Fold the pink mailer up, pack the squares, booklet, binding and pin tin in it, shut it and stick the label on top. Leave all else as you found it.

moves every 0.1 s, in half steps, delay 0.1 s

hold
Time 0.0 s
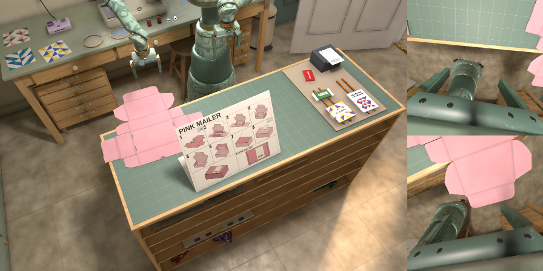C554 R417770545500600499404500472110e383681599 L515751563500600500404500470110e547706627

Le507498496
Le520494489
Le529490485
hold
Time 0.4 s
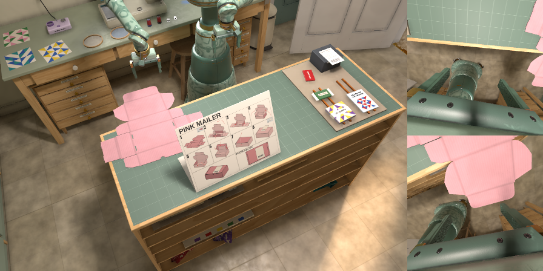C554 R417770545500600499404500472110e383681599 L514751563500600500404500470110e551705625

hold
R500498502
hold
hold
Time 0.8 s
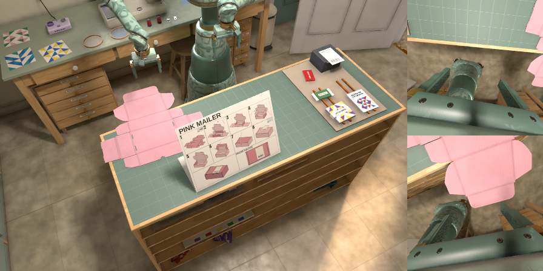C554 R417770545500600499404500472110e383681599 L515751563500600500404500470110e551705625

hold
B500499500
L500498502 B500497500
B501494501
B501490502
B501487502
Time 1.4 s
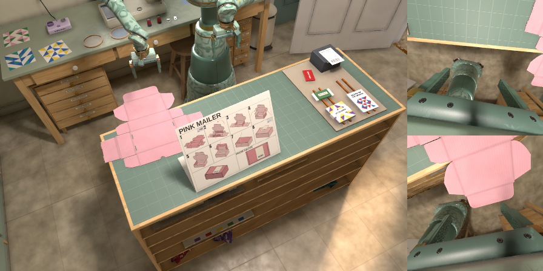C554 R416770544500600499404500472110e381681598 L513751563500600500405500470110e549705624

B501484502
B502481502
B502478503
B503475504
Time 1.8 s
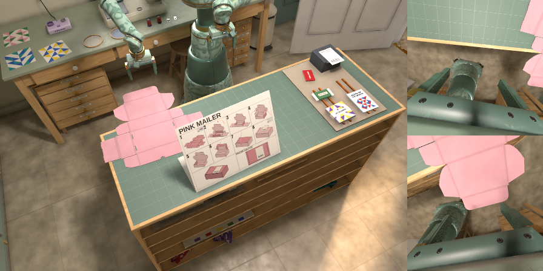C554 R410770541500600499404500471110e374681594 L507751560500600500405500470110e542705622

B503473504
B503470504
B503467505
B504464505
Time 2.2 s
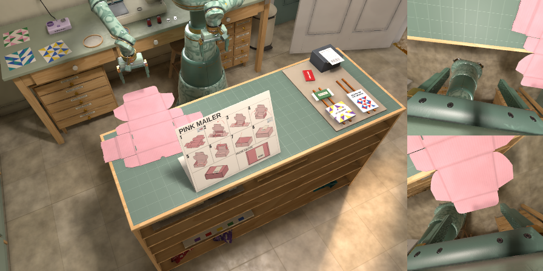C554 R400770535500600499405500470110e363681588 L497751556500600500405500468110e531705618

B504462505
B504460505
B504458506
B504456506
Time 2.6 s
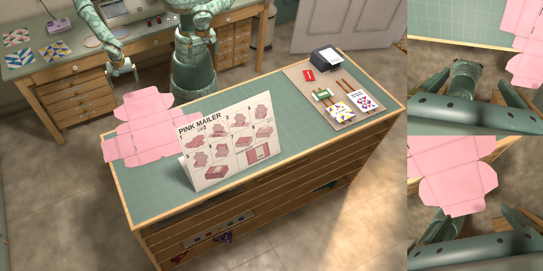C554 R387770527500600499405500468110e349681579 L484751549500600500406500467110e516705612

B504454507
B505452507
B505451507
B505450507
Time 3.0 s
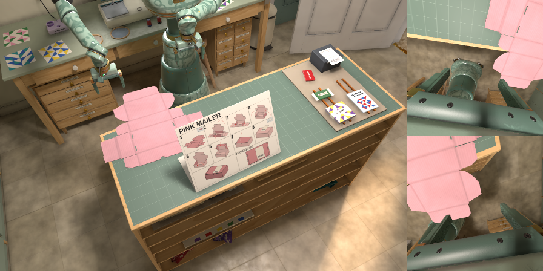C554 R371770518500600499406500467110e332681568 L467751542500600500406500465110e498705604

B505449507
B505447507
B505447507
B506446508
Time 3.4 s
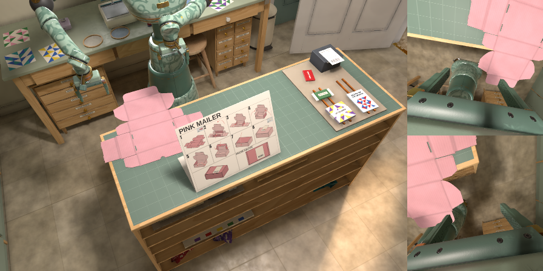C554 R354770506500600499406500465110e313681556 L450751532500600500407500463110e479705596

B506446508
B506446508
B505446507
B505446507
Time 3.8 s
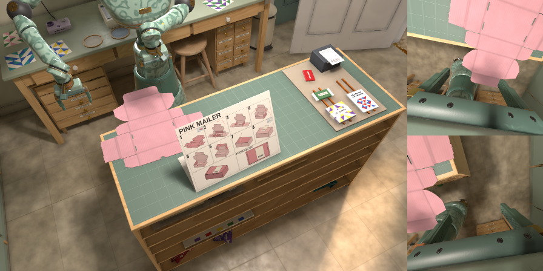C554 R336770494500600499407500462110e294681543 L431751522500600500408500461110e459705586

B505446507
B506447508
B506448508
B505449507
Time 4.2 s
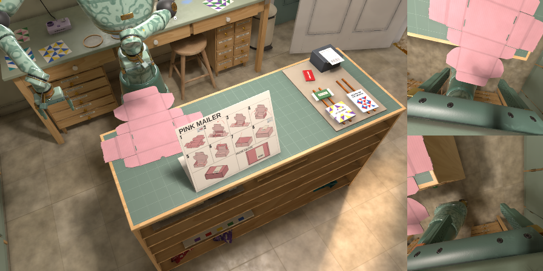C554 R318770482500600499408500460110e276681530 L413751512500600500409500459110e440705577

B505450507
B505452507
B505453507
B504454506
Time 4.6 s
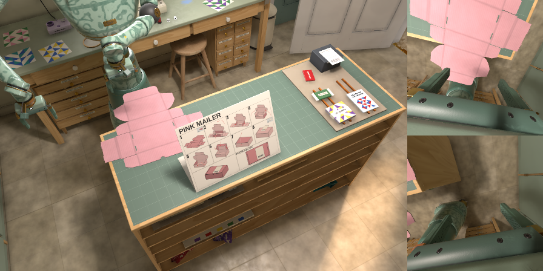C554 R303770470500600499409500458110e260681517 L397751502500600500410500457110e422705567

B504456506
B504459506
B504461505
B504463505
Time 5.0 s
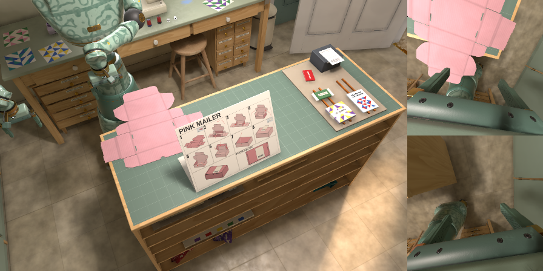C554 R289770459500600499410500457110e246681506 L382751493500600500410500455110e407705559

B504465505
B503468505
B503471504
B502473503
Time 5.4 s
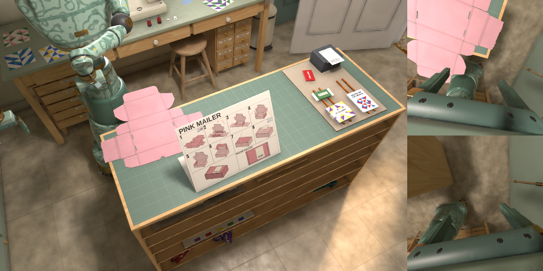C554 R279770451500600500410500456110e235681497 L372751486500600500411500454110e396705553

B502476503
B502479503
B502482503
B501485502
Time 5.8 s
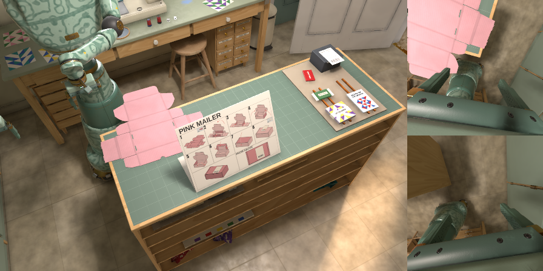C554 R271770445500600499411500455110e228681491 L364751481500600500412500453110e388705548

B501489502
B501492501
B501495501
B500497500
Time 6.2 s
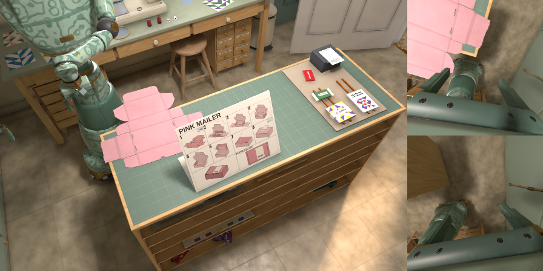C554 R268770442500600499411500454110e225681489 L361751479500600500412500453110e385705546

B500498502
B500496506
B500492511
B500488516
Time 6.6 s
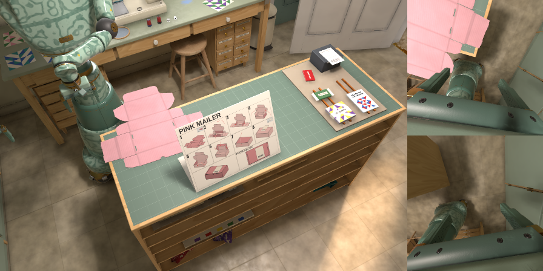C554 R269770441500600499412500453110e225681487 L361751479500600500412500452110e384705547

B500485520
B500483525
B501480529
B501476533
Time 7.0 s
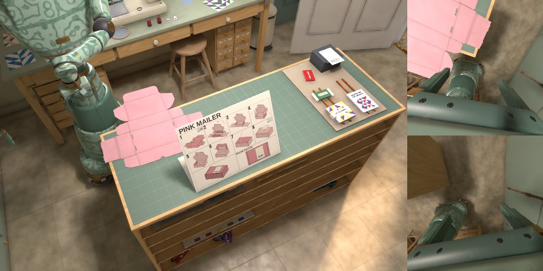C554 R272770435500600499415500448110e225681476 L361751478500600500416500446110e380705548

B501473537
B501471541
B501468545
B501465548
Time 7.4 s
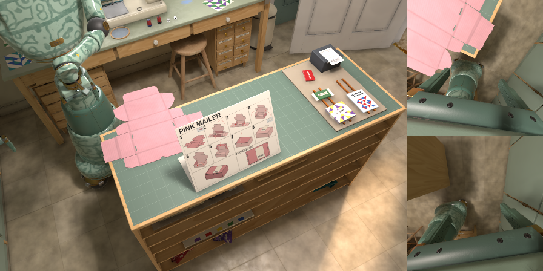C554 R278770424500600500421500438110e227681459 L362751477500600500422500437110e372705548

B501463552
B502461555
B502459557
B502457560
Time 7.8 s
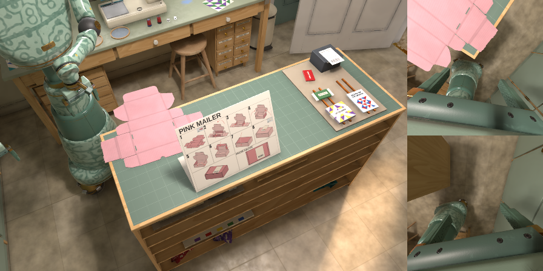C554 R288770410500600500432500427110e232681437 L363751476500600500433500426110e361705548

B502455562
B503454564
B503453566
B503451568
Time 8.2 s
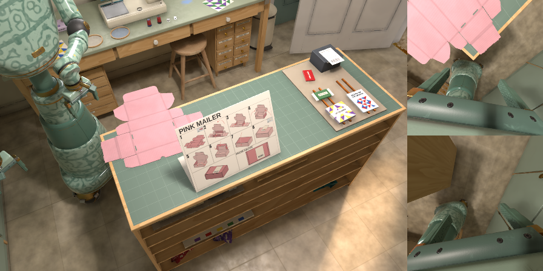C554 R303770397501600500447500415110e244681412 L364751475500600500448500415110e349705545

B502450569
B503450570
B503450570
B503450570
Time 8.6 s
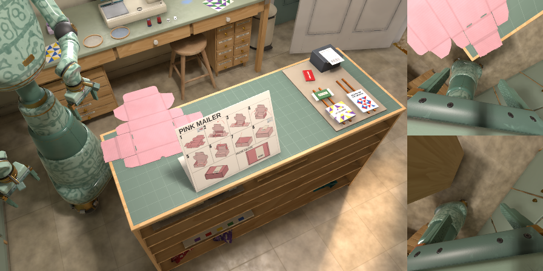C554 R322770385501600500465500406110e261681387 L366751474500600500467500406110e337705540

B503450571
B503450571
B503450570
B502450568
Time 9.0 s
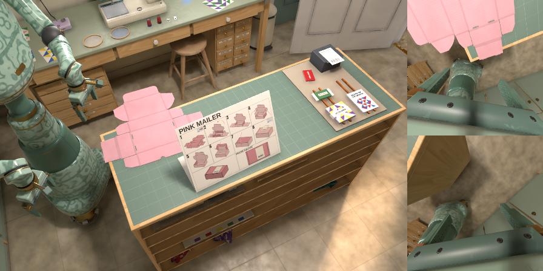C554 R344770378501600500486500401110e284681367 L368751474500600500487500401110e326705532

B502451567
B503453566
B503455564
B502456562
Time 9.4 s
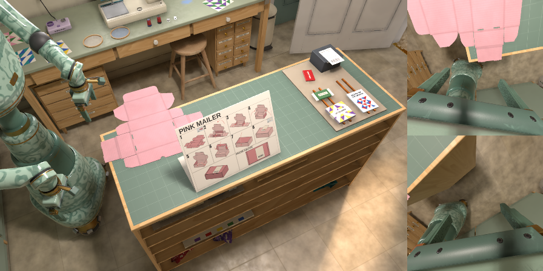C554 R365770374501600500505500400110e308681353 L370751474500600500507500400110e317705523

B502457560
B502459557
B502461554
B501464550
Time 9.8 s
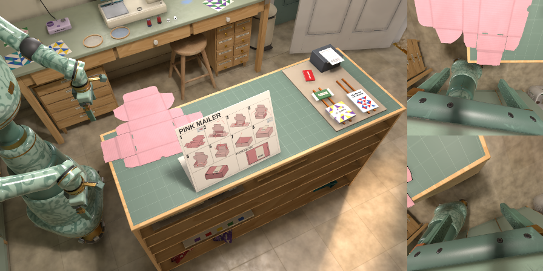C554 R385770375501600500523500403110e332681344 L371751474500600500524500403110e311705513

B501466547
B501469544
B501471540
B501474536
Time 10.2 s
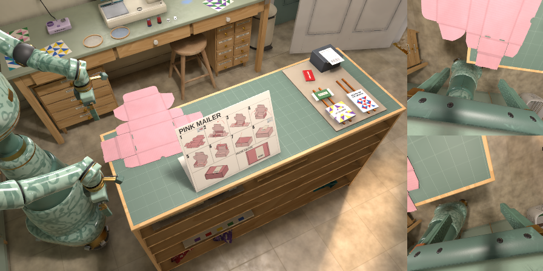C554 R399770379501600500536500407110e350681340 L373751475500600500538500407110e308705505

B501477532
B500480528
B500483524
B500486519
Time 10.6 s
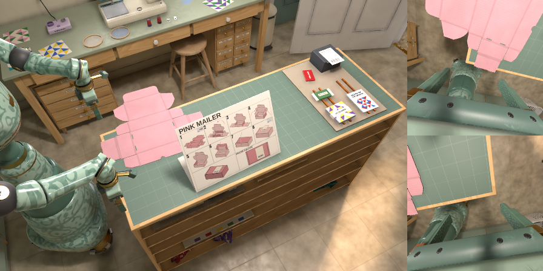C554 R409770382500600500544500410110e363681339 L374751475500600500546500411110e306705500

B500490514
B500493510
hold
hold
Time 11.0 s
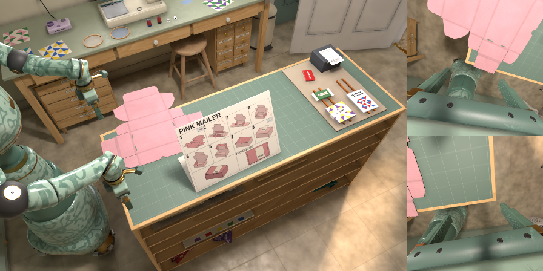C554 R413770384500600500548500412110e367681339 L374751475500600500549500413110e306705498

hold
B500498500
B499493500
B498485499
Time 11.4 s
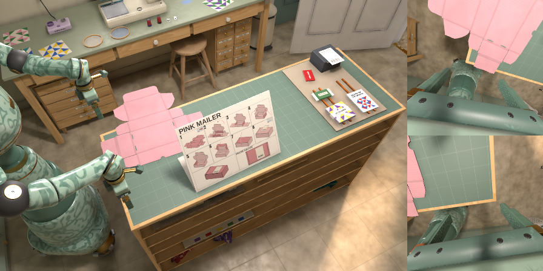C554 R413769384501600500548500412110e368681338 L374751475500600500549500413110e306705497

B498478497
B497471496
B497466496
B496462496
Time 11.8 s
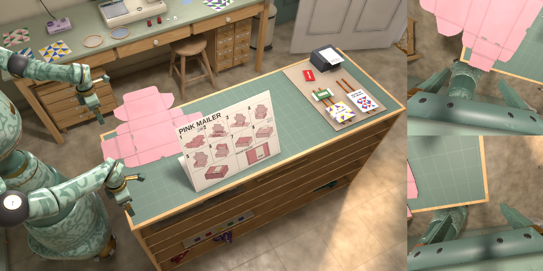C554 R416770373501600500547500412110e371681327 L378751465500600500549500413110e311705486

B496460495
B495458495
B496459495
B496461495
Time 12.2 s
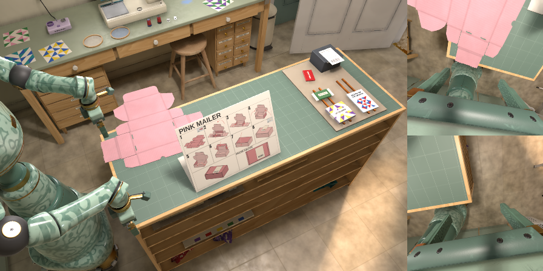C554 R422770355501600500546500411110e376681309 L386751447500600500547500412110e319705469

B496464495
B496469496
B497475497
B498482498
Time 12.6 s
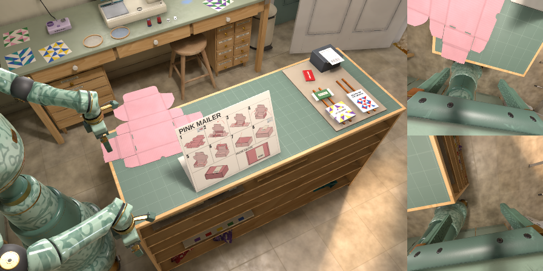C554 R427770339500600500545500411110e380681295 L391751432500600500546500411110e325705456

B499489499
hold
hold
hold
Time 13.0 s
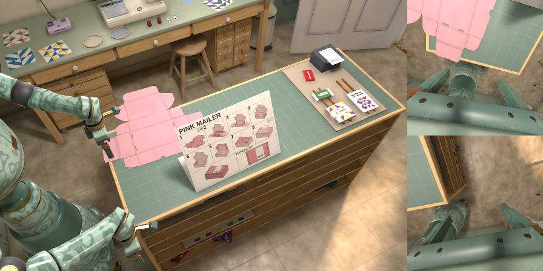C554 R428770335500600500544500410110e381681293 L393751428500600500546500411110e326705454

hold
hold
R503472520513512501500 L501496529476480485500
R504442542524522504490 L499492562454458470491
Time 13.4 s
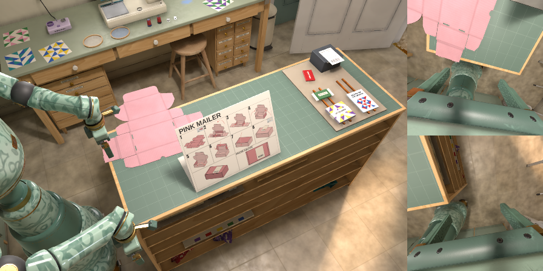C554 R428769336500600501544501410110e381680292 L393751428501600498547498412110e323707457

R503424555528526505500 L492484586447450461500
R502420559530524505482 L489478589451450459486
R506422556532524506500 L487472590459452459500
R508420556532524506485 L483468591465452459486
